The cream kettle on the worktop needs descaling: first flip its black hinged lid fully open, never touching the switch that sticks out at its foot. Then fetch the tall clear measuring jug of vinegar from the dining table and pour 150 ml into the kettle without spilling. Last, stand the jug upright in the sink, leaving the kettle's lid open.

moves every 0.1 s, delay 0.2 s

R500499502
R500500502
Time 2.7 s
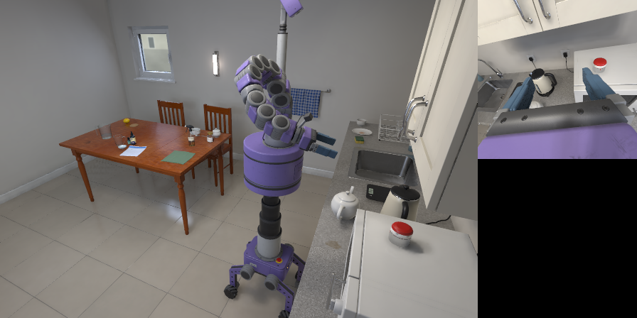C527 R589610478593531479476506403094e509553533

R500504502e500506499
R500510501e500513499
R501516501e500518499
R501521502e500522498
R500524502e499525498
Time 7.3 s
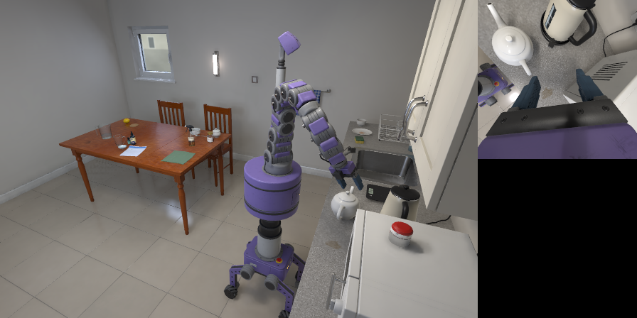C527 R625667498551586497560462430071e570572539

R515499509488488507500
R515498509488488507500
R516498509489488506495
R517498508489488505500
R517497508488488505500
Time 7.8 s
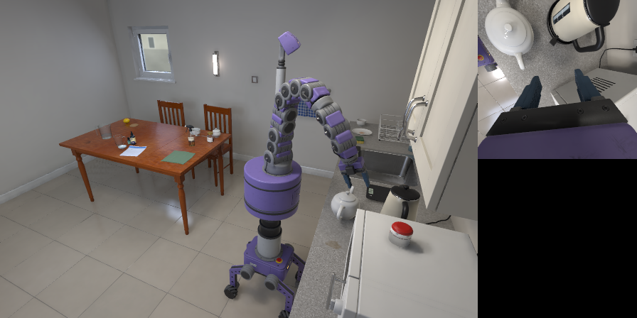C527 R632667502541591489578459453066e581571546

R516496508488488505500
R516496509488488505495
R517496508488488505500
R517495508488487505500
R518495509488487504500
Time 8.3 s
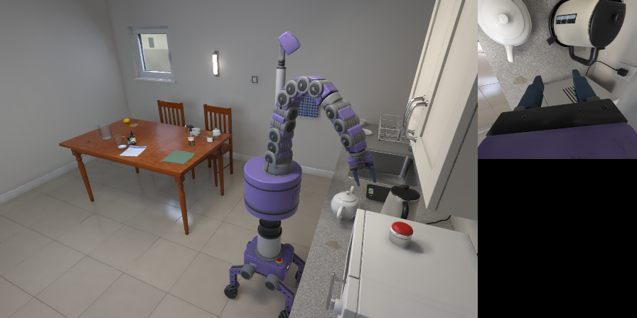C527 R643666506535591477591461484056e594570559

R518495510488487503496
R518494510488487503500
R518493510488488503497
R518494511489488503500
R519493512488487503500
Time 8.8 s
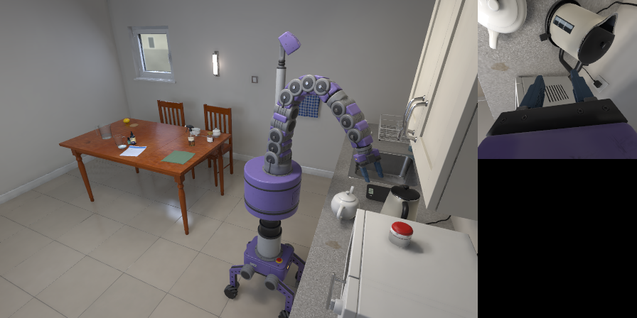C527 R654664511535587465594469516049e601572570

R519492512488487503500
R519492512488487502496
R519492512488487502500
R520491512488486502497
R521491512488486502500
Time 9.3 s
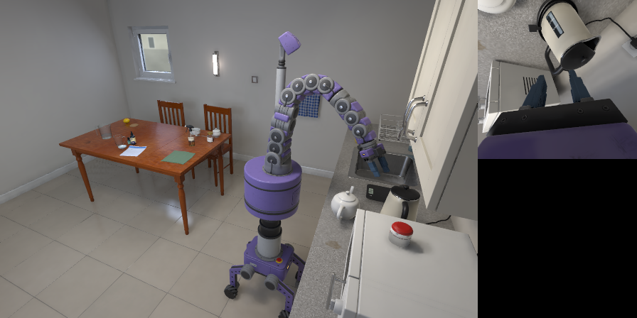C527 R665661517540580455588481544045e607574580

R520491513489487502500
R519491513489487502500
R518492512489488501500
R511494507493492500500
R503497503498497500497
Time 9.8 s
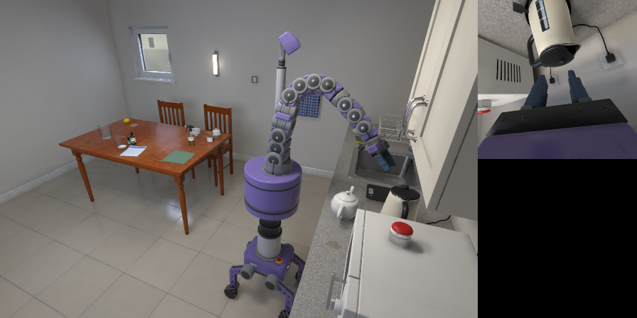C527 R676657524548572449574497567042e610576589

R498498500500500500497
hold
R498499499
hold
hold
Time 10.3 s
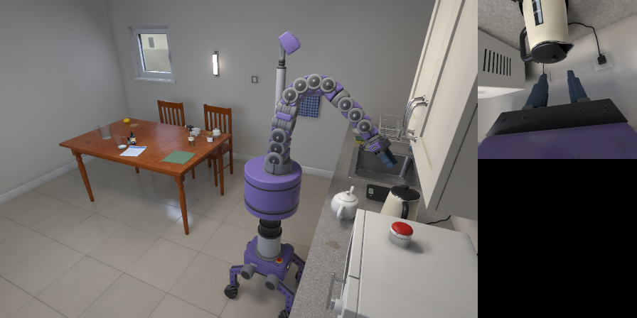C527 R679656525550570449571500570039e610576590

hold
hold
R498498499
R497497498
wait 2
R498499500
hold
R499499499
R506509491
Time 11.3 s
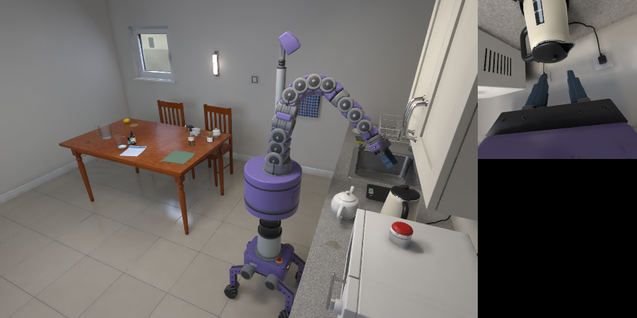C527 R678656525550570449571500570039e610576589

R515522481
R520529475
R519528475500499499500
R515523480
R512519484
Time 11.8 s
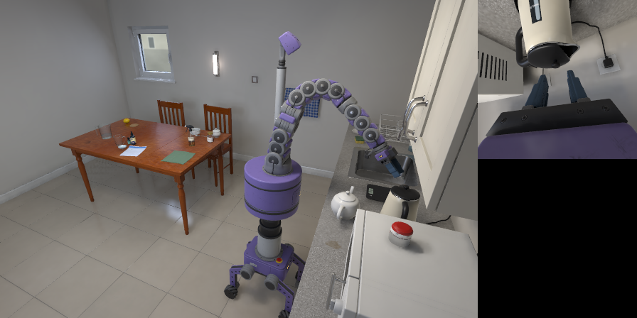C527 R687667516550570449571500570039e621584579

R510514488
R508510490
R504506494
R500502497
hold
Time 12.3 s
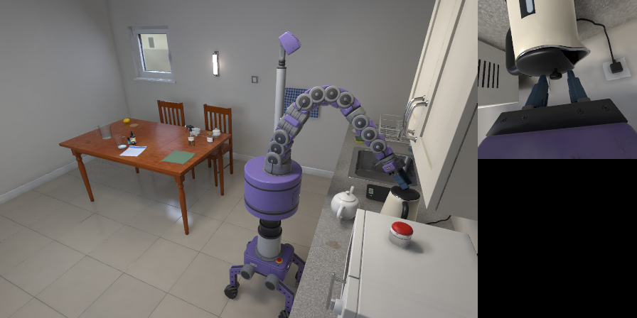C527 R692675510551570449571500571039e628590573

hold
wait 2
R497499501500501499497
R497499502500502500500
R497498501500502500500
R498498500500501500497
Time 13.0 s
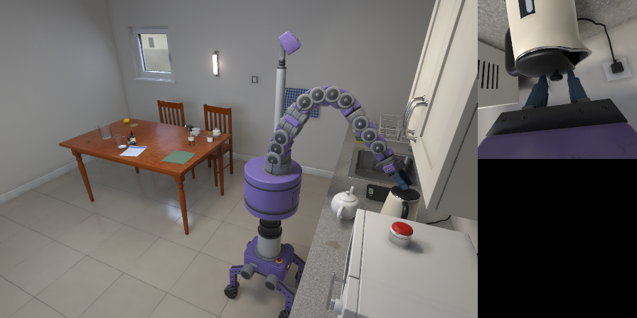C527 R692675510551569449571500571038e628590572

hold
R499499499500500500497
hold
R498499500500500500497
R498498500
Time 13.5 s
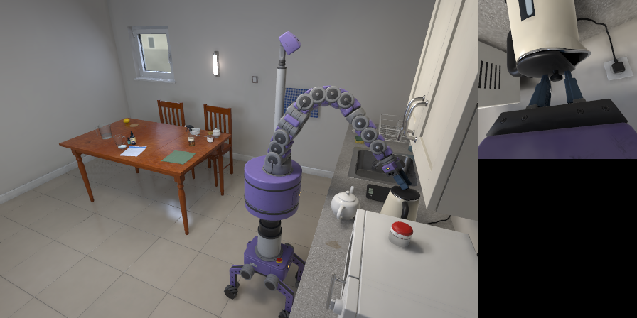C527 R692675510550569448572500569030e629591574

R499498500500500499497
hold
R499499500500500500497
hold
R499498500501500499500
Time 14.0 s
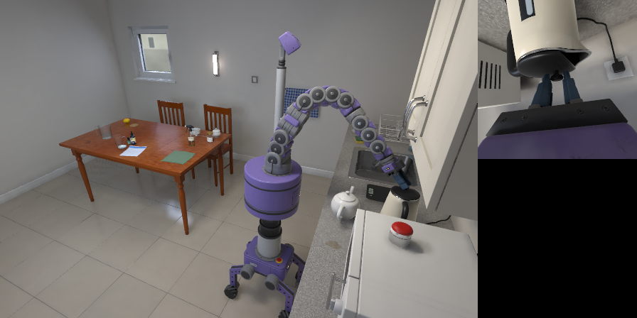C527 R691675510550569448572500569024e628591574

R498494498507500497500
R497490497513499494500
R496487495515499492500
R496488494515500492500
R496489494516500493500
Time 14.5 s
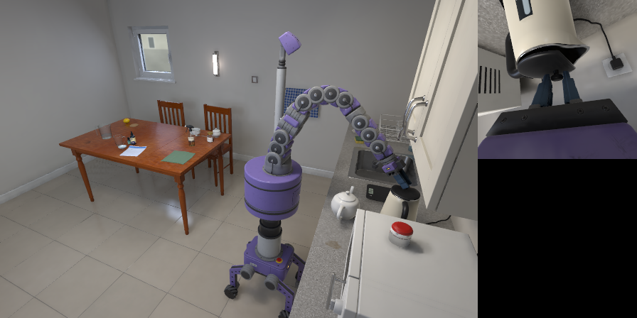C527 R691673509555572457572487569024e620585560

R496490494516500493500
R495490493515500492500
R495490492515500492500
R495491491516500493500
R494492491516500493500
